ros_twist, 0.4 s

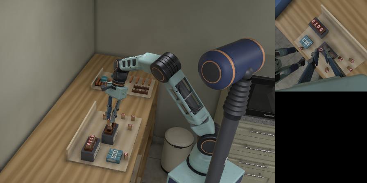R 530 107 176, -4 27 -96, 100 9 -2, 21. Camera -361 907 1091, 57 -63 -53, -71 -70 7

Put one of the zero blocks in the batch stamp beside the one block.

twist: {linear: {x: 0.080, y: -0.092, z: -0.079}, angular: {x: 0.01, y: 0.01, z: 1.04}}
gripper: {position: 0.011}
